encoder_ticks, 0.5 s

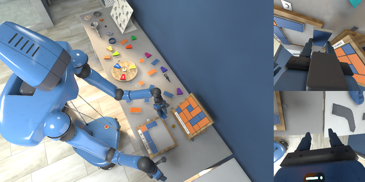R joints 17 34 105 0 -109 120, 635 -388 1008, 47 -15 -87, 57 -70 43, 59. L joints -7 33 85 21 -95 139, 670 66 907, 31 -40 -87, 80 60 1, 46. Torso joints 607. Base. Camera 514 -481 2178, -4 51 -86, 100 5 -2
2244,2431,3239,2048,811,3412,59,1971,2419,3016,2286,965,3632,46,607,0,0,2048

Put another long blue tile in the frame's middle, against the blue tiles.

2245,2431,3240,2048,811,3412,59,1830,2387,3057,2268,989,3694,35,607,0,0,2048
